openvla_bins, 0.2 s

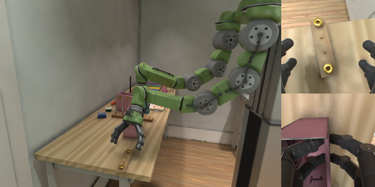R 4 111 1089, -3 97 25, 98 7 -16, 0, tips 19 -9 143, 18 8 143, -18 8 143, -18 -8 143. L -65 228 812, -27 90 -35, -91 -12 39, 110, tips 19 63 147, 18 -63 147, -18 -63 147, -18 63 147. Base. Camera 487, 2 -97 -25

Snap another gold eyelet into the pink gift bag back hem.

128 128 128 128 128 128 0 128 129 127 128 128 129 128 128 128 128 129 127 127 130 129 128 128 128 193 128 124 128 128 135 128 128 136 128 128 122 128 128 128 128
